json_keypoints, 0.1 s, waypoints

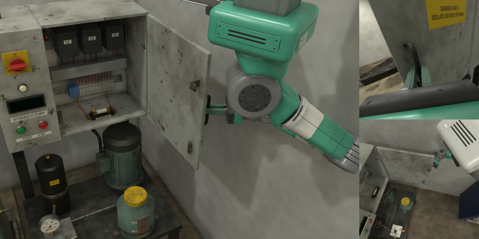R 224 -244 1243, 85 53 -2, 53 -85 1, 12. Base. Camera -222 709 1922, 41 -71 -57, -85 -53 5
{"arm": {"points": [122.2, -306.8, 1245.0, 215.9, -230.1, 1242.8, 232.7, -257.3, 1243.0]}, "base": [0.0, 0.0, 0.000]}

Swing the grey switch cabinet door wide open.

{"arm": {"points": [120.6, -303.5, 1243.1, 219.1, -234.3, 1240.9, 229.2, -251.6, 1240.9]}, "base": [-0.3, 0.3, 0.000]}
